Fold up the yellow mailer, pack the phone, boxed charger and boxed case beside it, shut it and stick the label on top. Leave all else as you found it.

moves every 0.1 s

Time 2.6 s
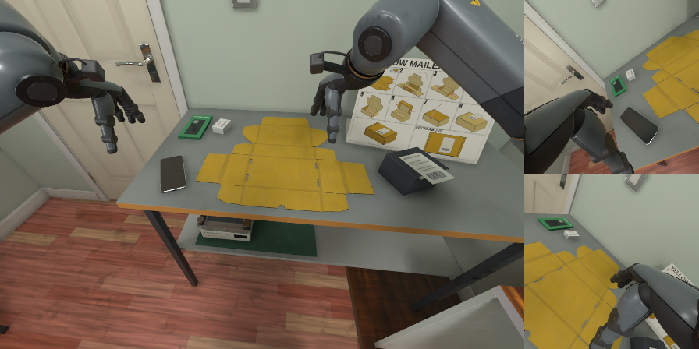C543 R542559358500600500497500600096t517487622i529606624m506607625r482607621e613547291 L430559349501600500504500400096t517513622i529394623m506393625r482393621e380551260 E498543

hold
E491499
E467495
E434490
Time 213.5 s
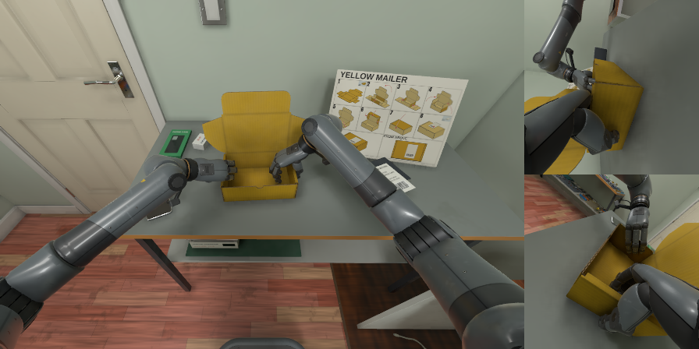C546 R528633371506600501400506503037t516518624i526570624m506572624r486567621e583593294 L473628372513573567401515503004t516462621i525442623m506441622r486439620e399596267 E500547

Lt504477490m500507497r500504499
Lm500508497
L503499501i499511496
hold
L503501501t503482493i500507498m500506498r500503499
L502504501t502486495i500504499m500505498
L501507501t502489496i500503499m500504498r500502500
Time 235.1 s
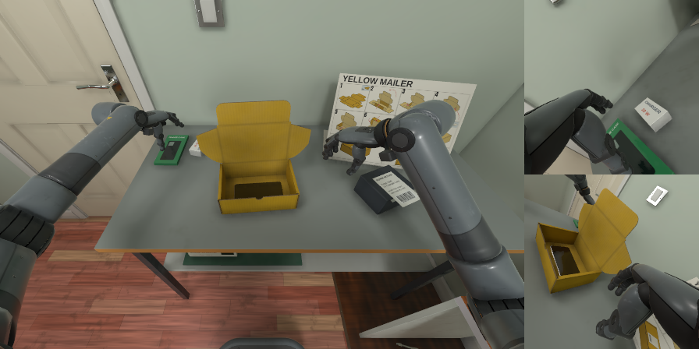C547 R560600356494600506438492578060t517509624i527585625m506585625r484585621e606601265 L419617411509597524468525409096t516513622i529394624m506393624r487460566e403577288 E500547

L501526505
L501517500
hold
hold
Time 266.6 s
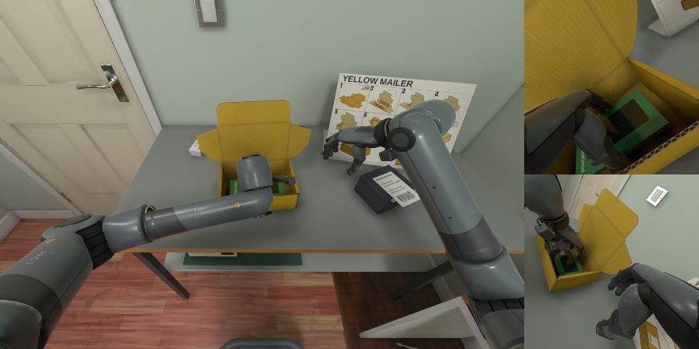C547 R560600356494600506438492578060t517509624i527585625m506585625r484585621e606600265 L501631359500600501510501401089t516505623i529399625m506399625r486457556e422590294 E500547

Lm500498500r500503506
Lt501503500i500499500r500503507
Li500501500r500501506
L500499500r500500504
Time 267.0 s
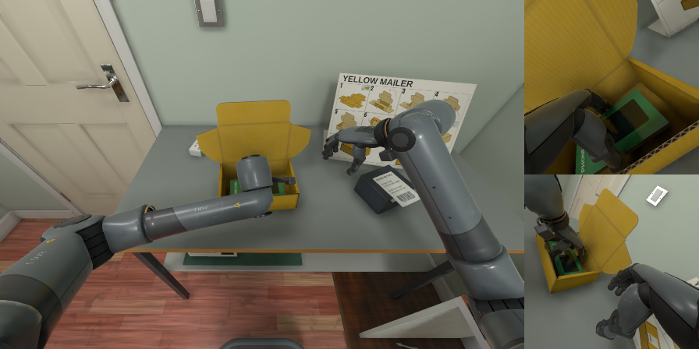C547 R560600356494600506438492578060t517509624i527585625m506585625r484585621e606600265 L501631359500600501510501401096t517510623i529397625m506397625r487460564e422590294 E500547

L500497500r500500503
L500491500
L500483499
L500475498
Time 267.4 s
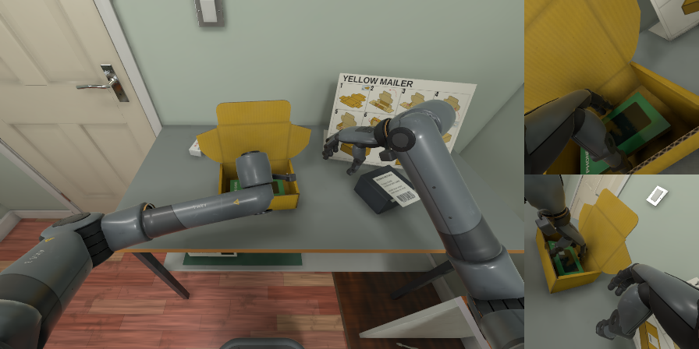C547 R560600356494600506438492578060t517509624i527585625m506585625r484585621e606600265 L501627359500600501510501401096t517509623i529397624m506397625r487460566e422589294 E500547

L500468498501501500500
L500467498
L500471498e500489507
L500481498
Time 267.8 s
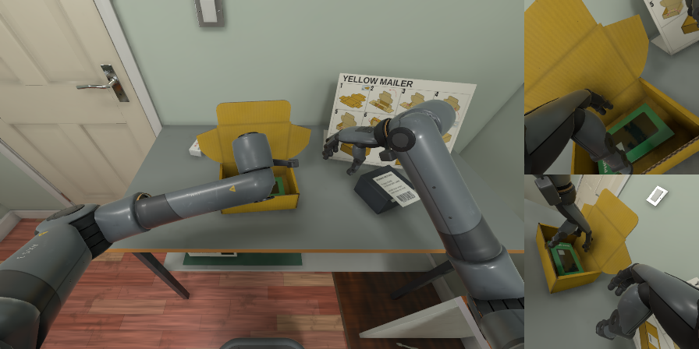C547 R560600356494600506438492578060t517509624i527585625m506585625r484585621e606601265 L501614358500600502509502400096t517509623i529397624m506397625r487460566e422586297 E500547

L500491499
hold
L500500500
hold
L492499498500501501500t500498501i500502501
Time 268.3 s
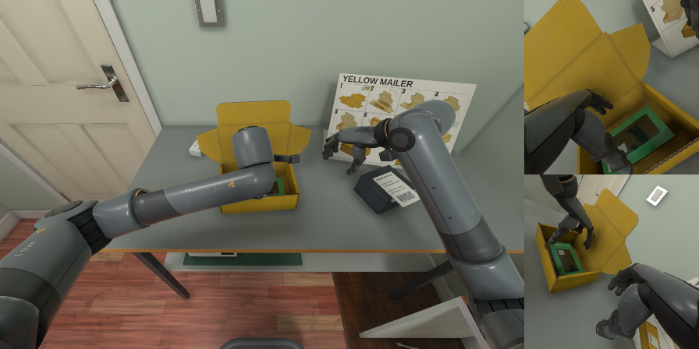C547 R560600356494600506438492578060t517509624i527585625m506585625r484585621e606601265 L501611357500600502509502400096t517509623i529397624m506397625r487460566e422585297 E500547

L477497495500502500500t500494502i500504501m500502500r500500499
L463495492500503500500t500498501i500502501r500500501
L453493490500503500500t500499500i500501500m500501500r500499500
L450493490499504500500t500495501i500503500m500503500r500500499e456489470
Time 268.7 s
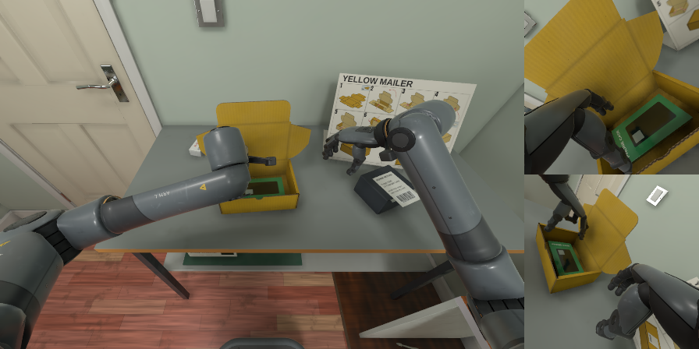C547 R560600356494600506438492578060t517509624i527585625m506585625r484585621e606601265 L487609354500600503505503400091t517506624i528400625m506398625r487460567e409584289 E500547

L450493490499504500500t500489502i500506501m500505500r500500497e456484467
L451493490500504500500r500500497
L451493489500504500500t500505499i500497499m500499500r500500501
L449492493499504500500t500508499
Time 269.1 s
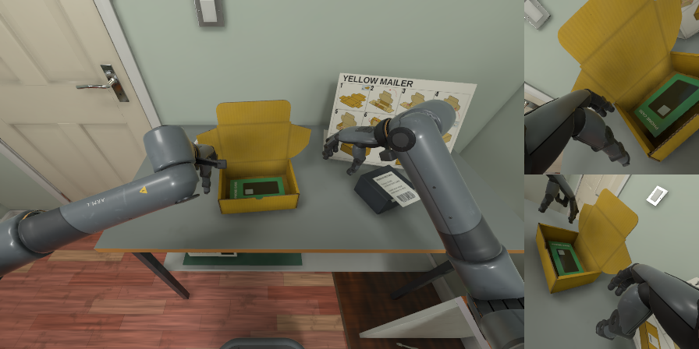C547 R560600356494600506438492578060t517509624i527585625m506585625r484585621e606600265 L465606350500600503498503400078t517498626i528404626m506402625r487460564e390576273 E500547

L451493501499504500500r500500503
L461496516500505500500t500504499
L475498535500505500500i500499500
L488500548500504500500
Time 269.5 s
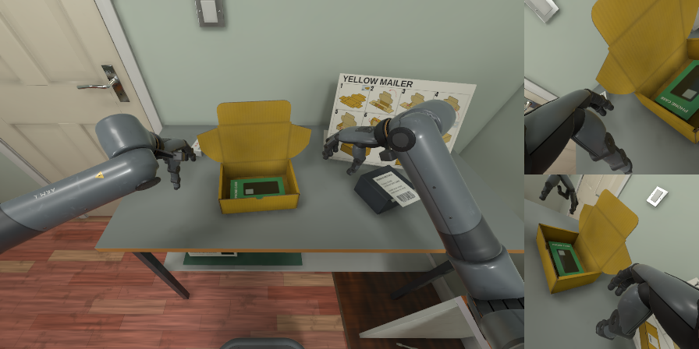C546 R560600356494600506438492578060t517509624i527585625m506585625r484585621e606601265 L448604357500600502491502400090t517506624i528400625m506400625r487460567e384569266 E500547

L494502552500504501500
L496502551500504501500
L497501550501504500500
L497501551501504500500
